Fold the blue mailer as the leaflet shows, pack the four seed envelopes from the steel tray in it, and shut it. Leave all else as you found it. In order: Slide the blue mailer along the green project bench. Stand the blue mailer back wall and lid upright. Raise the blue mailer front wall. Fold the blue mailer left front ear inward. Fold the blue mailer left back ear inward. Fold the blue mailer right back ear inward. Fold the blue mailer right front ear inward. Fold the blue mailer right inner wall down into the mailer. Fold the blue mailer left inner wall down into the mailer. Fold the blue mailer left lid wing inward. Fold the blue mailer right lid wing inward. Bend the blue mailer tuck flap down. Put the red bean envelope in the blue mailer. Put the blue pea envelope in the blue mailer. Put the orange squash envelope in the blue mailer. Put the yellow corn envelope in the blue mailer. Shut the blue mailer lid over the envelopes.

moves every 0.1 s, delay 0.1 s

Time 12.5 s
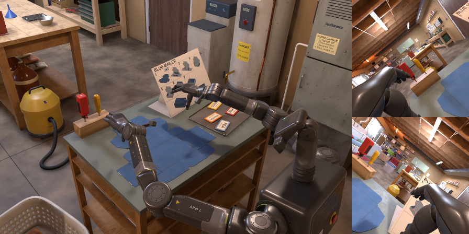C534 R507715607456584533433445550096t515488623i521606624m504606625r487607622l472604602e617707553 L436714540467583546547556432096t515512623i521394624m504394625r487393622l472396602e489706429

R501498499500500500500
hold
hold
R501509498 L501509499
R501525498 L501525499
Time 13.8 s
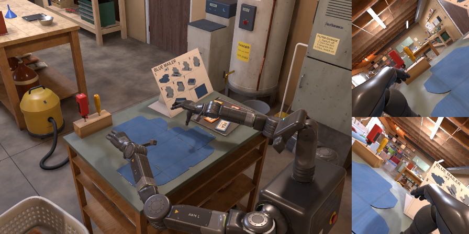C534 R507739607456584533433445550096t515488623i521606624m504606625r487607622l472604602e620719553 L437739541467583546547556432096t515512623i521394624m504394625r487393622l472396602e489720427

hold
hold
hold
hold
R501498498 L501498499
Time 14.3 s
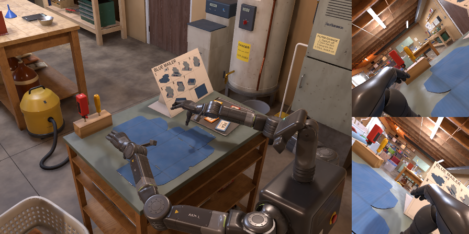C534 R507740607456584533433445550096t515488623i521606624m504606625r487607622l472604602e619719553 L436740540467583546547556432096t515512623i521394624m504394625r487393622l472396602e489720427

hold
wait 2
R501504499 L500504499
R500508499 L500509499
R500512499 L500513499
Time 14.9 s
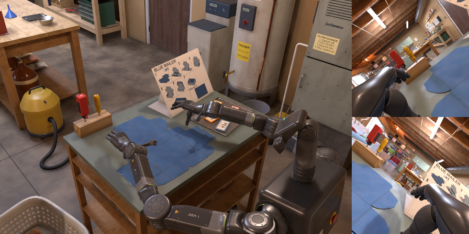C534 R508740607456584533433445550096t515488623i521606624m504606625r487607622l472604602e620720552 L436740540467583546547556432096t515512623i521394624m504394625r487393622l472396602e490721427

R499512499 L500512499501500500500
R500512499 L500512498
R500511499 L500512498
R500507499 L500507499
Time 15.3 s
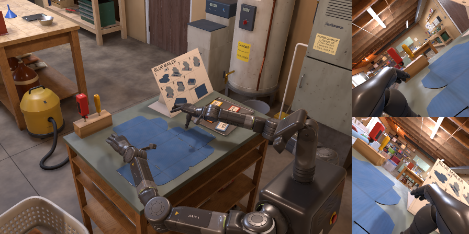C534 R507745607456584533433445550096t515488623i521606624m504606625r487607622l472604602e619722552 L436745540468582547547557433096t515512623i521394624m504394625r487393622l472396602e490723427

R500506500
hold
Rt501498499 Lt500503499
Rt501498499
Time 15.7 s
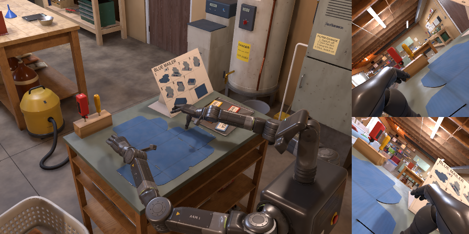C534 R507745606456584532433445550096t515489623i521606624m504606625r487607622l472604602e618722552 L436745540468582547548557433096t515510624i521394624m504394625r487393622l472396602e490723428

R500504501t501498499 L500505500
R500502501t501498500 L500502501t500504499
R500500499t501497500 L502501501
R500500495 L505501501500501501500t501505499
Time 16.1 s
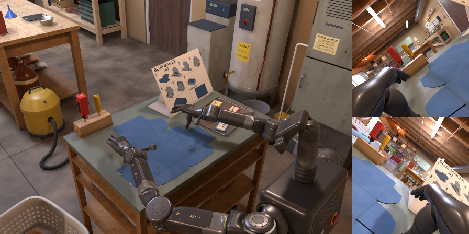C534 R507745607457584532432446550096t515488623i521606624m504606625r487607622l472604602e618722552 L436745540468583546548556432096t514511623i521394624m504394625r487393622l472396602e490723428

R500500491500500500500 L509501500500501500500e499500497
R500500489 L512501499t503504499
R506501483499499498500 L517502492498500499500t504505499
R517502474497499496500t502498500 L525503479496501497500
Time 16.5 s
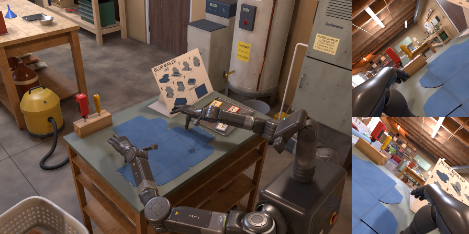C534 R507746604457584532432446550096t514488623i521606624m504606625r487607622l472604602e620723552 L439745541469583546547556432096t513511623i521394624m504394625r487393622l472396602e489723426

R526502466495499494500 L531504467493500495500t503505499
R530503463495500494500e531499506 L534504461493500495500t503505498
R530503462495499493500 L535505461492500495500t503505498
R530504463495499493500 L534505462492500495500e493496468
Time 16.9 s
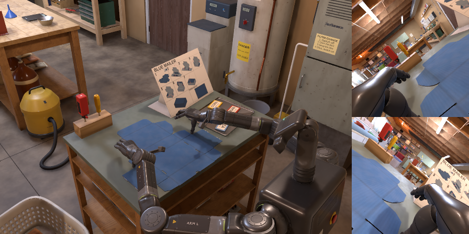C534 R517747592463589527428454552096t514489623i521606624m504606625r487607622l472604602e632723555 L450746529473588539550547427096t515513623i521394624m504394625r487393622l472396602e486724412

R530504463494499493500t503497499 L534505462492500494500
R530504463494499493500t503497499 L534505462492501494500t503503499
R524503469495499494500 L528505469493501495500
R513502482 L516503483
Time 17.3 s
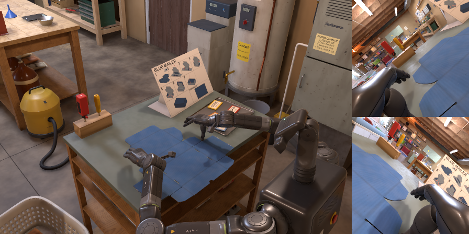C534 R528748578471594521423465554096t515487623i521606624m504606625r487607622l472604602e641722556 L463748514480593530552536423096t516513622i521394624m504394625r487393622l472396602e484723401

Lt503501500
Rt503499500 Lt503500500
R500500499t503500500 Lt503499500
Lt503498500
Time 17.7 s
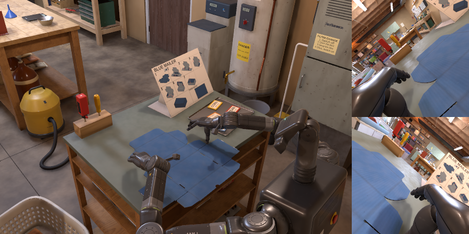C534 R530748576473594519423467554096t515486622i521606624m504606625r487607622l472604602e641722556 L466749512481594528553533422096t516514622i521394624m504394625r487393622l472396602e484722401

Rt503501500 L501500500t504497501
Lt502496501
Rt503501500 Lt501495501
Rt503502501 Lt501495501
Rt504503501 Lt499496500
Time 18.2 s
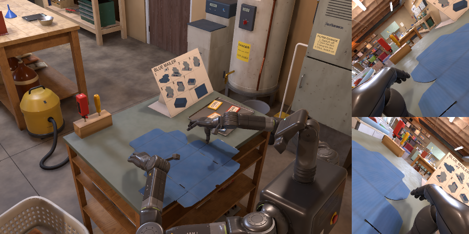C534 R531748575473595519422467554096t515487622i521606624m504606625r487607622l472604602e642722556 L466749512482594527553533422096t516512622i521394624m504394625r487393622l472396602e484722401

Rt505504501 Lt503497501
Rt504504501 Lt499497500
Lt503498501
Rt503503500 Lt500498500
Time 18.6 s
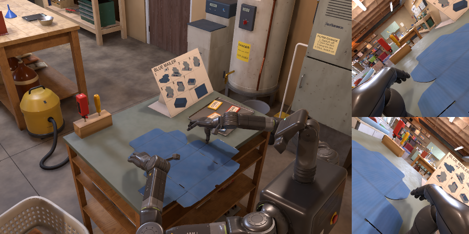C534 R531749575473595519422467554096t516489623i521606624m504606625r487607622l472604602e642722556 L466749512482594527553533422096t514510622i521394624m504394625r487393622l472396602e484723401

Lt503499501
Rt503502500 Lt505499501
Rt504501500 Lt505499501
Rt503500500 Lt505499500
